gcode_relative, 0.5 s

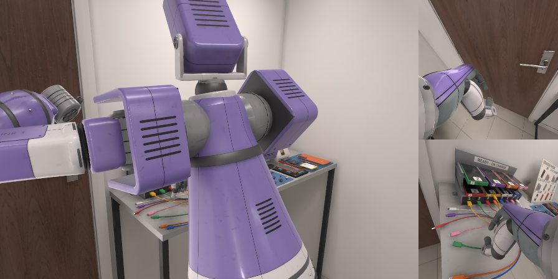R 395 -127 921, 13 17 -98, 73 -68 -2, 9, tips 17 30 106, 18 64 108, 7 44 74, -10 40 66. L 420 262 1132, 24 -25 -94, -71 -71 0, 12, tips 18 -28 106, 18 -66 108, 6 -44 74, -10 -40 66. Base. Camera -469 435 1428, 74 -62 -27, -64 -77 1

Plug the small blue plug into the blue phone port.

T1 G91 G1 X-45.5 Y51.9 Z-30.9 A1.0 B-1.1 C19.8 S9.1
T2 G91 G1 X0.0 Y0.0 Z0.0 A0.0 B0.0 C0.0 S12.5
